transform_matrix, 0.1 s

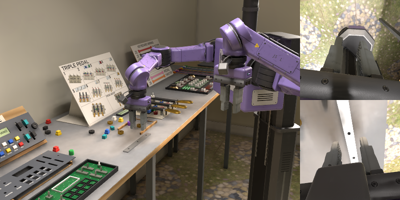R 519 53 73, -1 0 -100, -80 60 0, 36. L 309 443 264, 0 0 -100, 61 -79 0, 27. Base. Camera 736 1379 597, -19 -94 -30, -98 20 0
right matrix: -0.602 -0.799 -0.007 0.519 -0.799 0.602 -0.005 0.053 0.008 0.003 -1.000 0.073; gripper: 0.036
left matrix: 0.791 0.612 -0.001 0.309 0.612 -0.791 -0.004 0.443 -0.003 0.002 -1.000 0.264; gripper: 0.027
base: 0.000 0.000 0.000

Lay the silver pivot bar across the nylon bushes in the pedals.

right matrix: -0.604 -0.797 0.000 0.520 -0.797 0.604 0.003 0.053 -0.002 0.002 -1.000 0.069
left matrix: 0.791 0.612 -0.001 0.309 0.612 -0.791 -0.003 0.441 -0.003 0.002 -1.000 0.264
